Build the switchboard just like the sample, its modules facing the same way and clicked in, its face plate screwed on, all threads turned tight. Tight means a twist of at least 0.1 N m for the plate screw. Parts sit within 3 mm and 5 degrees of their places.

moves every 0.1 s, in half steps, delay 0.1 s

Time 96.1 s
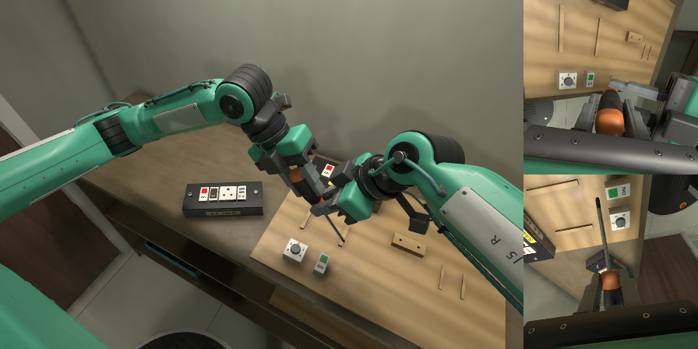C549 R522610329451582527451500413026e575559225 L520605332551581472571442461029e413600376

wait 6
L494496501
L493496502
hold
hold
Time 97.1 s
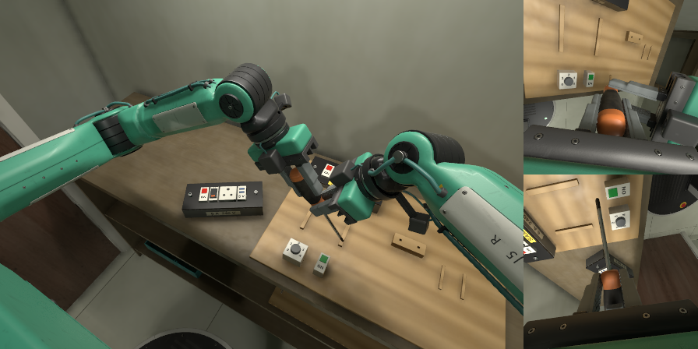C549 R522610329450582528451500413026e575559225 L519605332551581472571442461029e413600376

hold
R498498499
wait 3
R497498497500500500520
hold
hold
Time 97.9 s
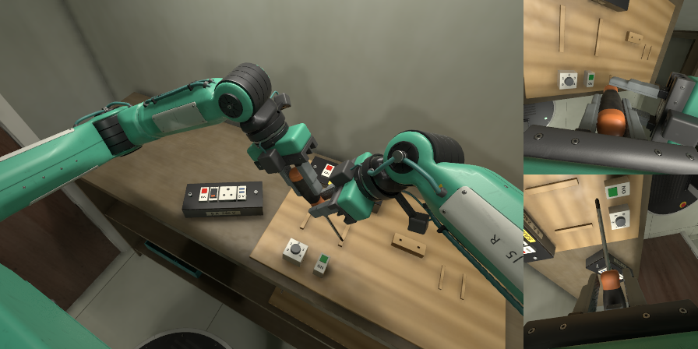C549 R522610329450582528451500413044e575559225 L519604332551581472571442461029e413600376

hold
R501492498
R513474490
R529456480 L492496501502498501500
R545450470 L471490510499492507500
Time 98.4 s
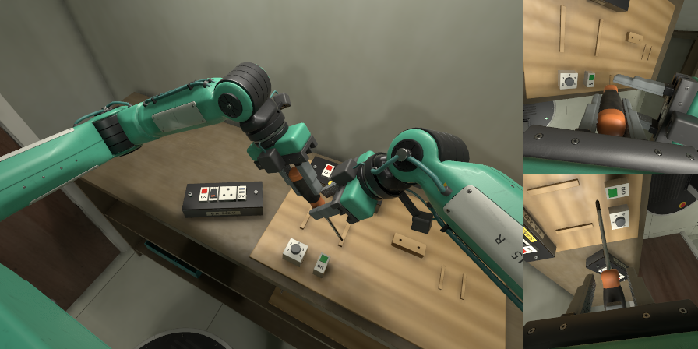C549 R524608329450582527451500413046e575559224 L519604332551582472571442461029e413600376

R555456465 L447486521497484513500
R557468462 L424484533493474521500
R554480466 L409484542493468528500
R543490473 L401486545493462531500
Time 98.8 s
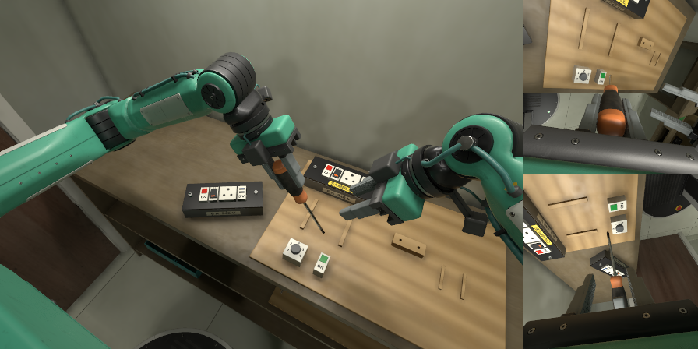C549 R536599322450582528451500413046e574561214 L509602336546586476581449471029e407598380

R528496482 L398488545495460532500
R512498489 L398490545496458530500
L398492545499456530500e430450528
L396494544500456528500e416428529
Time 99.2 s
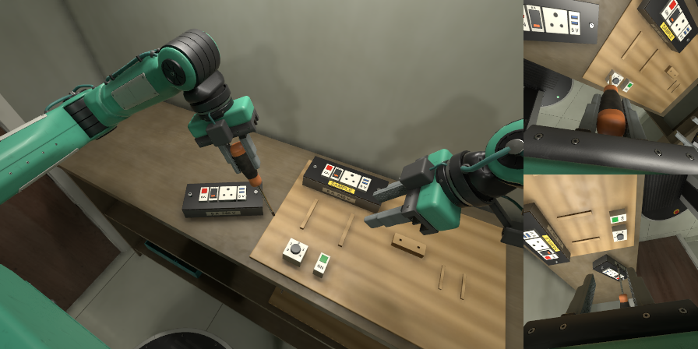C549 R543598318450582528451500413046e574563210 L488600346532593483595468500029e395593385

L396494544501456527500e414424523
Re501496506 L398496545504456527500e410422514
L401498545505456525500e410424509
L403504542507456524500e413430501
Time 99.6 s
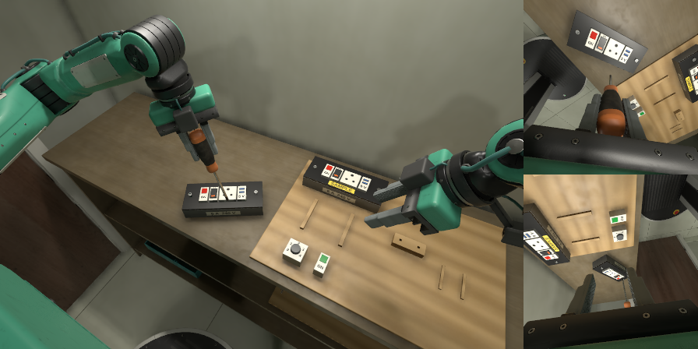C549 R543598318450582528451500413046e574563210 L465599355516598492594487532029e375577390

L413510537506460521500e426442496
L436518528506470515500e445458494
L462520518505480509500
L484512507
